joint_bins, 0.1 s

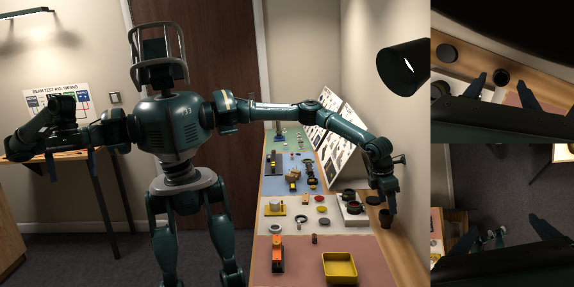R joints 102 74 -64 127 -79 110 -118, 355 -308 362, 28 -4 -96, -14 -99 0, 110. L joints 74 73 -88 58 -96 73 -114, 436 653 88, 2 16 -99, 98 -19 -1, 66. Torso joints 435. Base. Camera 1310 21 723, -94 10 -34, 15 98 -14

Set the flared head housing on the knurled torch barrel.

128 128 128 128 128 128 128 255 128 128 128 128 128 128 128 154 128 128 128 128
